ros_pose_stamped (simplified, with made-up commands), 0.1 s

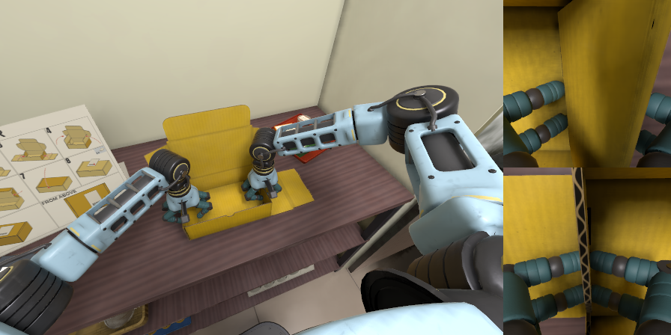R 472 -229 3, 0 0 -100, 12 99 0, 0, tips 18 -6 108, 19 8 108, -19 8 108, -19 -7 107. L 500 -3 -1, 0 0 -100, 12 99 0, 37, tips 19 28 112, 19 -26 112, -19 -26 112, -19 28 112. Base. Camera 125 -33 574, 61 -29 -74, -42 -91 0
right_pose: {position: {x: 0.4717, y: -0.2295, z: 0.0033}, orientation: {x: 0.059, y: 0.998, z: 0.002, w: 0.002}}
right_gripper: {position: 0.0000}
right_thumb: {thumb_x: 0.0185, thumb_y: -0.0063, thumb_z: 0.1077}
right_index: {index_x: 0.0186, index_y: 0.0080, index_z: 0.1076}
right_middle: {middle_x: -0.0186, middle_y: 0.0077, middle_z: 0.1075}
right_ring: {ring_x: -0.0186, ring_y: -0.0068, ring_z: 0.1071}
left_pose: {position: {x: 0.5004, y: -0.0028, z: -0.0012}, orientation: {x: -0.060, y: -0.998, z: 0.002, w: 0.001}}
left_gripper: {position: 0.0375}
left_thumb: {thumb_x: 0.0186, thumb_y: 0.0277, thumb_z: 0.1120}
left_index: {index_x: 0.0186, index_y: -0.0260, index_z: 0.1122}
left_middle: {middle_x: -0.0186, middle_y: -0.0259, middle_z: 0.1121}
left_ring: {ring_x: -0.0186, ring_y: 0.0278, ring_z: 0.1120}
base: {forward: 0.0000, left: 0.0000, turn_left: 0.000}

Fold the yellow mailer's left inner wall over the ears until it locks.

right_pose: {position: {x: 0.4704, y: -0.2308, z: -0.0009}, orientation: {x: 0.059, y: 0.998, z: 0.001, w: 0.001}}
right_thumb: {thumb_x: 0.0185, thumb_y: -0.0032, thumb_z: 0.1062}
right_index: {index_x: 0.0186, index_y: 0.0030, index_z: 0.1055}
right_middle: {middle_x: -0.0186, middle_y: 0.0030, middle_z: 0.1056}
right_ring: {ring_x: -0.0186, ring_y: -0.0033, ring_z: 0.1055}
left_pose: {position: {x: 0.4992, y: -0.0066, z: 0.0042}, orientation: {x: -0.060, y: -0.997, z: 0.047, w: 0.005}}
left_gripper: {position: 0.0452}
left_thumb: {thumb_x: 0.0186, thumb_y: 0.0274, thumb_z: 0.1116}
left_index: {index_x: 0.0186, index_y: -0.0350, index_z: 0.1172}
left_middle: {middle_x: -0.0186, middle_y: -0.0349, middle_z: 0.1172}
left_ring: {ring_x: -0.0186, ring_y: 0.0281, ring_z: 0.1115}
